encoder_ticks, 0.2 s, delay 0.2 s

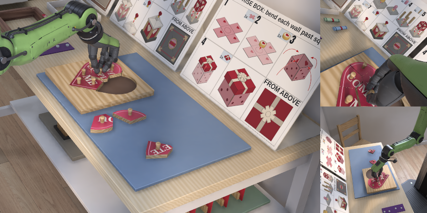R joints 2 0 93 -58 4, 501 -151 56, 0 4 -100, 100 -5 0, 5, tips 15 35 124, 24 55 126, 6 55 125, -10 41 61. Torso joints 831. Base. Camera -519 -1012 795, 71 45 -54, 58 -81 9
2067,2047,3109,1391,2093,5,15,35,124,24,55,126,6,55,125,-10,41,61,831,0,0,2048

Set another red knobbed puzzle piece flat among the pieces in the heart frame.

2069,2044,3092,1406,2087,0,15,39,123,23,52,125,6,53,125,-10,41,61,831,0,0,2048
